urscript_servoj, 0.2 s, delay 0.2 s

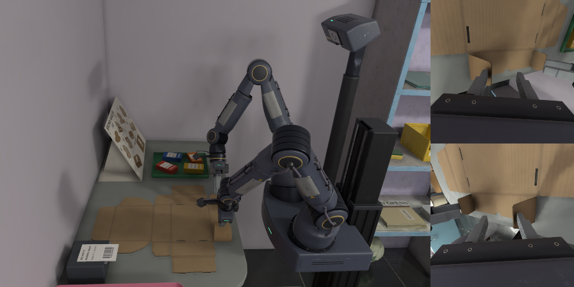R joints -14 27 -27 125 41 40 -44, 355 -135 88, 0 55 -83, -1 -83 -55, 56. L joints 5 34 20 125 5 21 6, 356 21 89, -1 -55 -84, 0 -84 55, 55. Torso joints 505. Base. Camera 552 1126 908, -12 -90 -43, -99 10 7
servoj([-0.2498, 0.4719, -0.4790, 2.1887, 0.7160, 0.7067, -0.7736]) # right
rq_move(124) # right
servoj([0.0916, 0.5907, 0.3517, 2.1788, 0.0959, 0.3617, 0.1049]) # left
rq_move(128) # left
set_torso([0.505])
set_base([0.000, 0.000, 0.0000])

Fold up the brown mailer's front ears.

servoj([-0.1701, 0.5854, -0.3581, 2.2049, 0.8802, 0.6040, -0.9190]) # right
servoj([0.0719, 0.7363, 0.3519, 2.1663, 0.0997, 0.2287, 0.0875]) # left
rq_move(123) # left
set_base([0.000, 0.000, 0.0001])
